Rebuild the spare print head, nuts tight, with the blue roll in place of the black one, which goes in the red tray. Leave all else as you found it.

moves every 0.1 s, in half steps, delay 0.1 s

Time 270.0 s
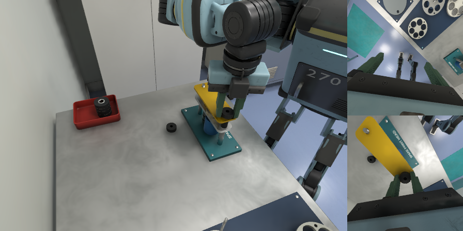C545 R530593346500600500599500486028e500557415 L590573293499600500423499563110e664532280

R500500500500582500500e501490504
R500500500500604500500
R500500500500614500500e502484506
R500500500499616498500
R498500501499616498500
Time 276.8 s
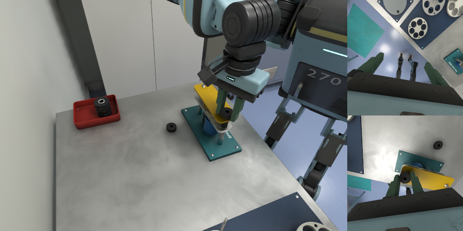C545 R530593346500600500426500567028e503544419 L590573293499600500423499563110e664532280

R498500501500502500516
hold
hold
hold
hold
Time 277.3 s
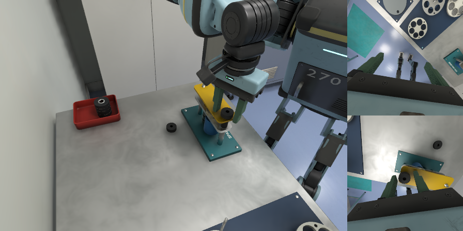C545 R530593346500600500427500568044e503544419 L590573293499600500423499563110e664532280

hold
R500490500
R500480500500498500500
R496466501500494500500
R487460506500488500500
R468470514500470500500
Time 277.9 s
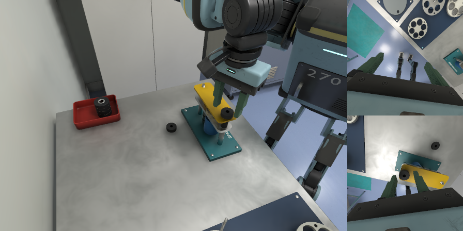C545 R529588347500600500425500566044e503542419 L590573293499600500423499563110e664532280

R448488523500452500500
R433504530500438500500e489518541
R426512533501428502500
R421532533501424502500
R424554534500424500500
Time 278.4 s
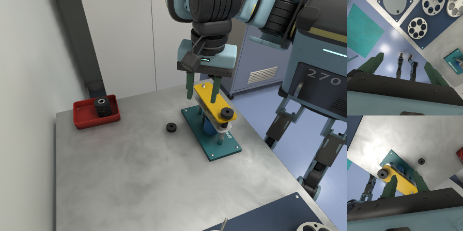C545 R511589355500600500401500511044e500548430 L590573293499600500423499563110e664532280

R430566532500432500500
R441570527501442502500
R462572518501460502500
R479570509500478500500e497522514
R492560503
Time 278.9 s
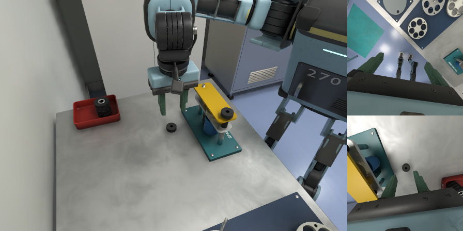C545 R497608361500600500406501467044e498558438 L590573293499600500423499563110e664532280

R498548501500498500500
R500532500
R500516500
hold
hold
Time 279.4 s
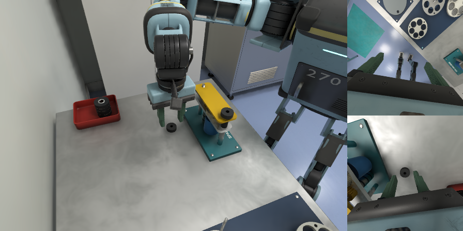C545 R497615361500600500406501466044e498561438 L590573293499600500423499563110e664532280

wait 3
R502506499
R502514499
R500526500
R500534500
R500528500
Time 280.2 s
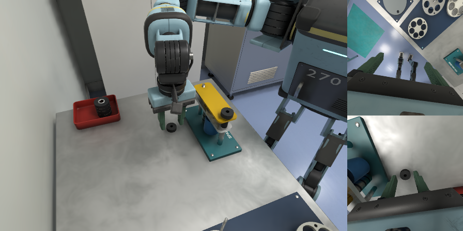C545 R497620361500600500406500466044e498563438 L590573293499600500423499563110e664532280

R500518500
hold
hold
R500500500500500500460
R500500500500500500460
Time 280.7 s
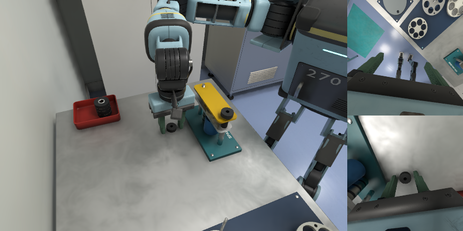C545 R497623361500600500406500466043e498564438 L590573293499600500423499563110e664532280

R500500500500500500460
R500500500500500500471
hold
hold
R500488500
R500470500
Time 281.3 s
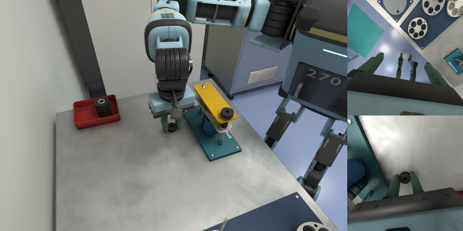C545 R497622361500600500406501466028e498563438 L590573293499600500423499563110e664532280

R500440500500498500500
R503416501500492500500
R508402504500472500500e506462501
R514398510500448500500e507460503
R522404514500424500500e507464507
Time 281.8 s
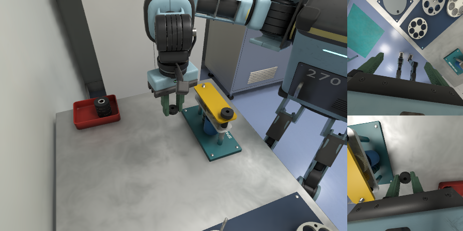C545 R499599362500600500416500446028e499556439 L590573293499600500423499563110e664532280

R528416517500406500500
R529446519503398501500
R531476521503394501500
R531494521502394499500
R531498521502394499500e500506514
